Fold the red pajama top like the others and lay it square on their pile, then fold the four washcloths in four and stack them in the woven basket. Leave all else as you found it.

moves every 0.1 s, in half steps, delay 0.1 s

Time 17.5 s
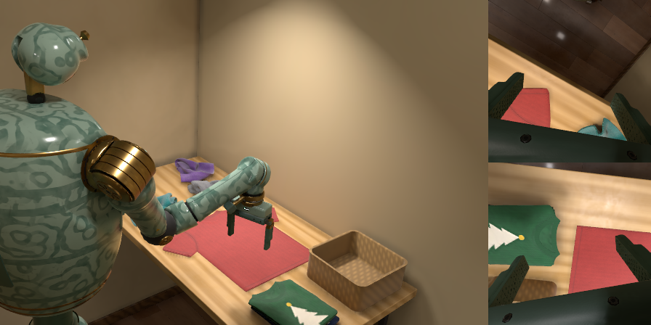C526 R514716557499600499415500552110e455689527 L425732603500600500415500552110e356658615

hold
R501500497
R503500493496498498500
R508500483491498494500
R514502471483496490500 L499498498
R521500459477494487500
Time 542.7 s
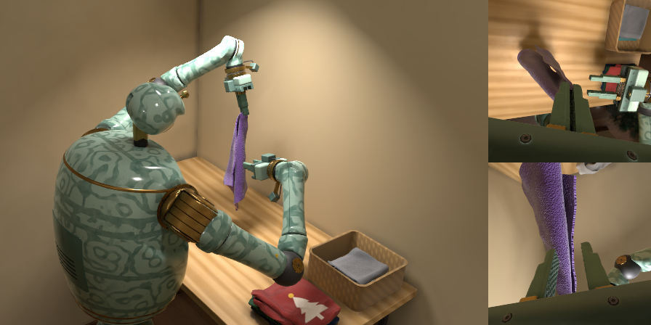C526 R515689628446526580417500445030e539716523 L509655654527595482545471416003e434643667

R493558486496524498500e470540460
R494552487496522498500e472536466
R495542489496518498500e475528474
R495532493497512499500
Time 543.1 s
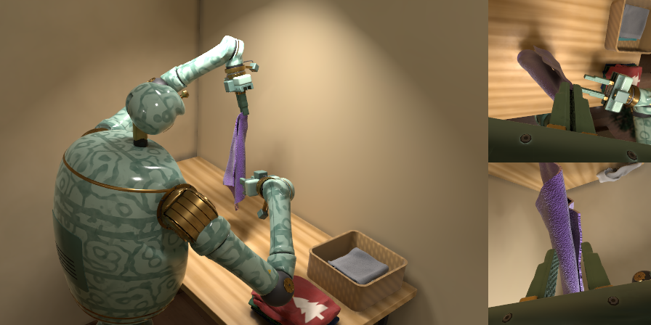C526 R514703625462529588408500461030e532725514 L509655654527595483545471416003e434643667

R498516497
R499504498499502498500
L500500500
hold
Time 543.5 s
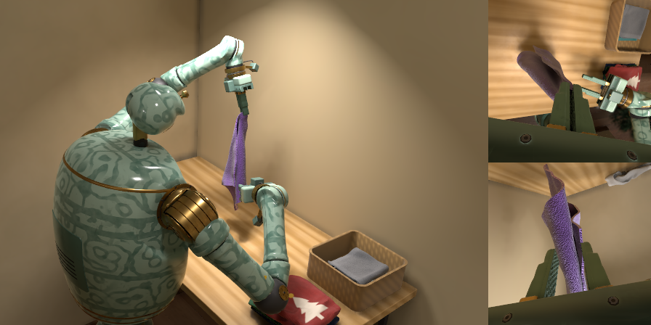C526 R514707624468530590406500466030e529728512 L509655654527595483545472416003e434643667

hold
hold
hold
hold
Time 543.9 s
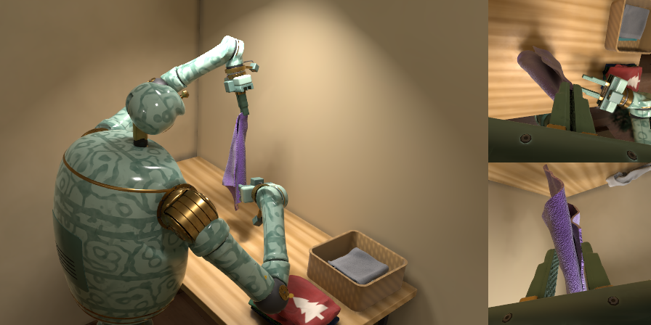C526 R514707624468531590406500466030e529728512 L509655654527595483545471416003e435643667

hold
hold
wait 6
R489500505503502501500
R481500511
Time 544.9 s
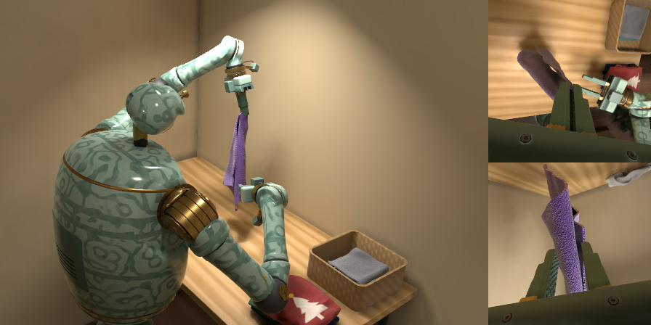C526 R514707624468530590406500467030e529728512 L509655654527595483545472416003e435643667

R474500515504504502500
R469498519506506501500
R467498520506508501500
R469498519504508502500
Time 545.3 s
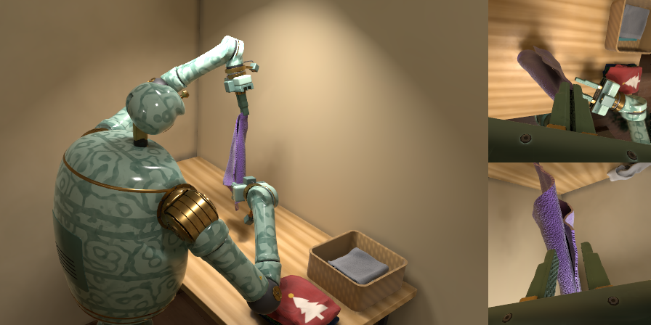C526 R508707628471527592405501470030e525731515 L509655654527595483545472416003e435643667

R473500514504506502500
R478500510504504502500
R487500506
hold
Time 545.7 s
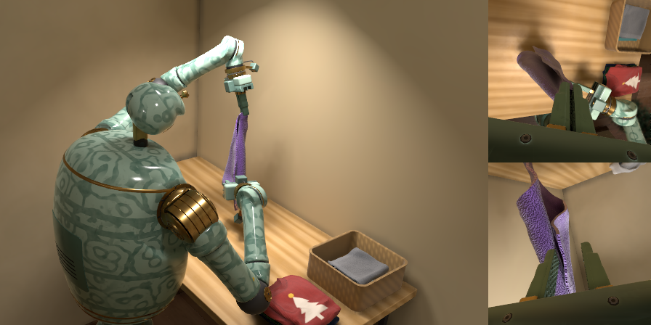C526 R502707631475524594403499474030e519735519 L509655654527595483545472416003e435643667

hold
hold
R499500503
R500502507
R499506513
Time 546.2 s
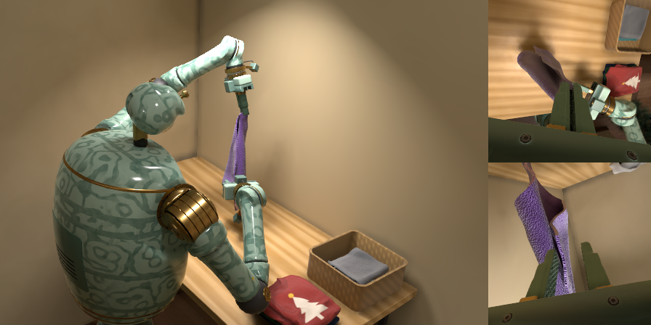C526 R502708632475524594403500474030e518736520 L509655654527595483545472416003e435643667

R497506517
R495504518
R494504519
R494506519
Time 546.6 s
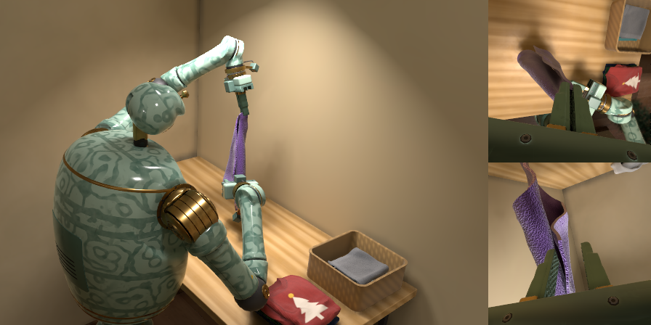C526 R502709636475524594403499474030e517736522 L509655654527595483545472416003e435643667

R494506519e484506516
R492504517
R491504516
R495504513
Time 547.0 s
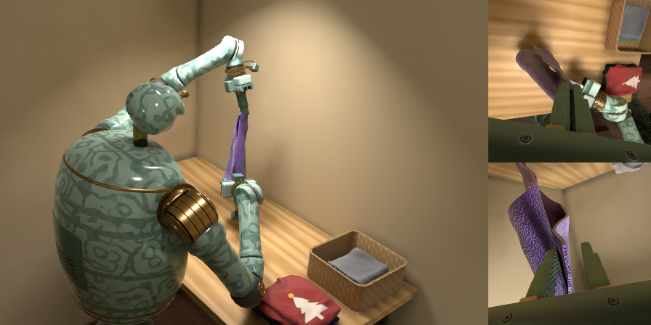C526 R500710640474524594403499474030e515736526 L509655654527595483545472416003e435643667

R497502509
R498500504
hold
hold
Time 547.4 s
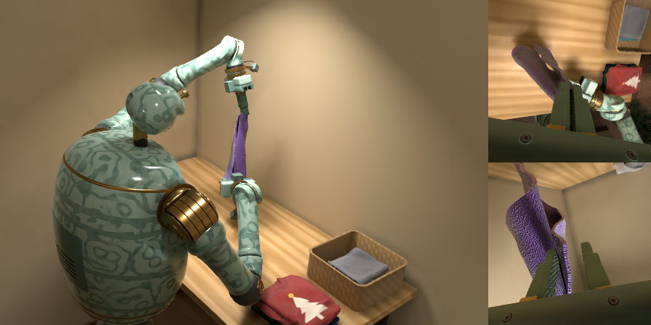C526 R500711642475524594403500474030e514736528 L509655654527595483545472416003e435643667

hold
hold
hold
hold
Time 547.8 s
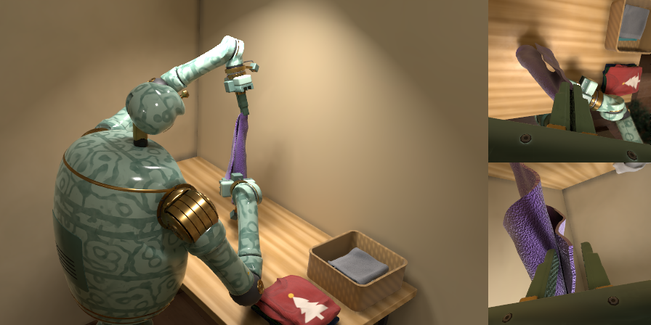C526 R500711642475524594403500474030e514736528 L509655654527595483545471416003e435643667

hold
hold
hold
hold
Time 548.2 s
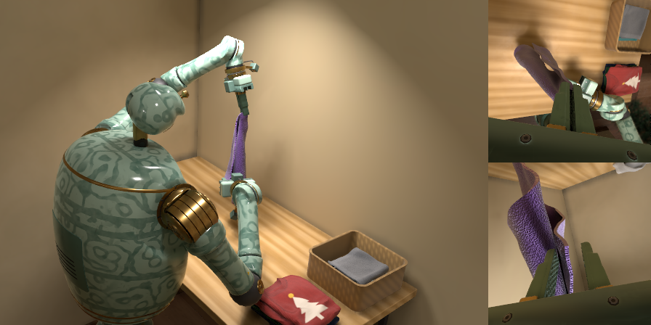C526 R500711642475524594403500474030e514736528 L509655654527595483545471416003e435643667

hold
hold
hold
hold
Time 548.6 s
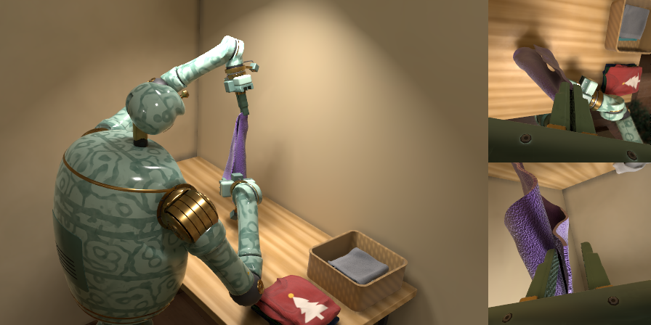C526 R500711642475524594403500474030e514736528 L509655654527595483545472416003e435643667

hold
hold
hold
hold
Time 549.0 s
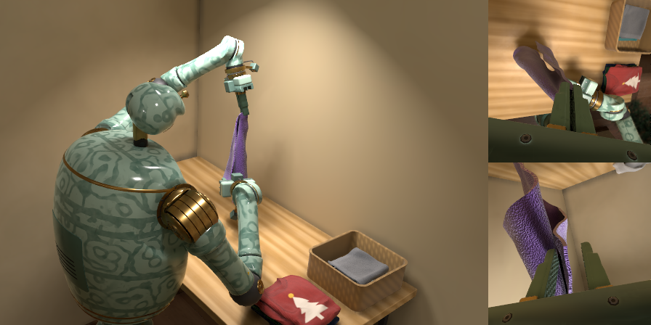C526 R500711642475524594403500474030e514736528 L509655654527595483545472416003e435643667

hold
hold
hold
hold
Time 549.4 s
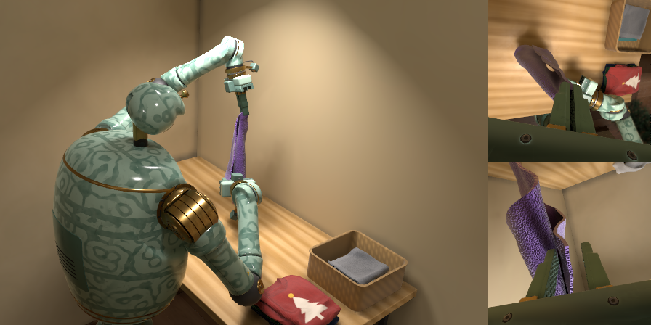C526 R500711642475524594403500474030e514736528 L509655654527595483545472416003e435643667

hold
hold
hold
hold
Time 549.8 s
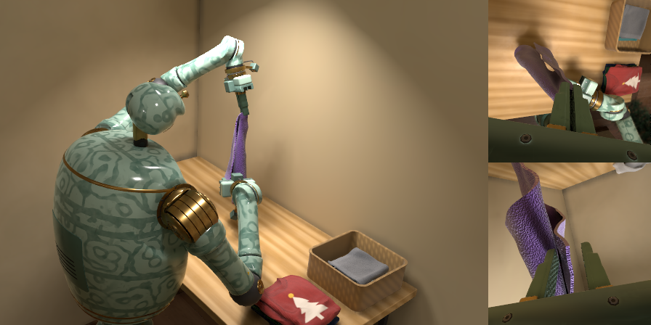C526 R500711642475524594403500474030e514736528 L509655654527595483545472416003e435643667

hold
hold
hold
hold
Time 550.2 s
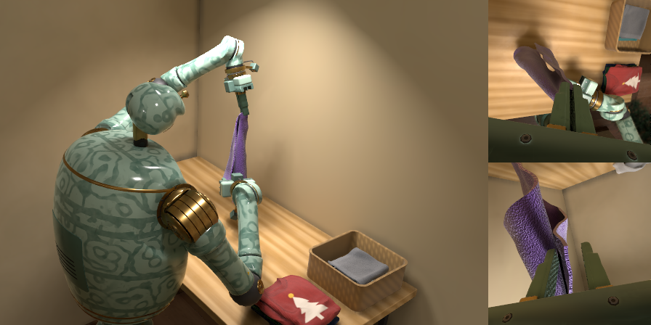C526 R500711642475524594403500474030e514736528 L509655654527595483545472416003e435643667

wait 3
R494498499
R492498498
R491500497
R491500497
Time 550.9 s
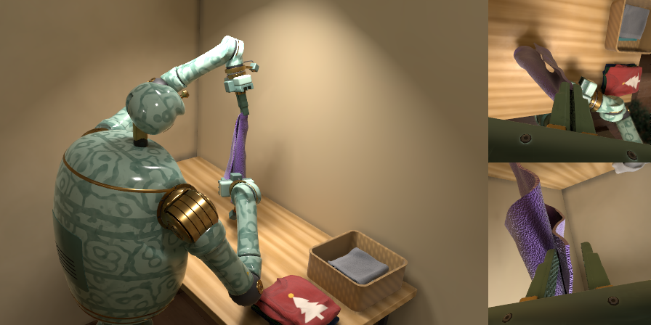C526 R498711642475524594403499474030e514736528 L509655654527595483545471416003e435643667

R492498496
R493498497
hold
R497498499
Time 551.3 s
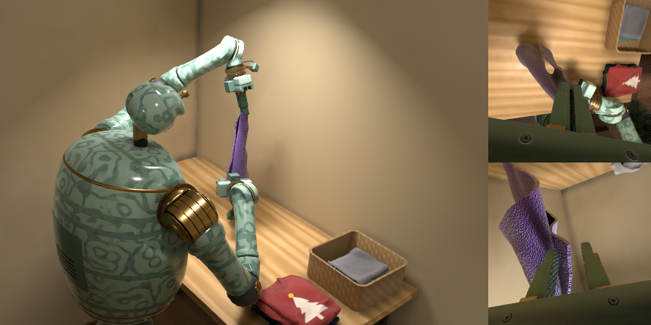C526 R497711641475524594403500474030e513737528 L509655654527595483545472416003e435643667

hold
hold
hold
hold
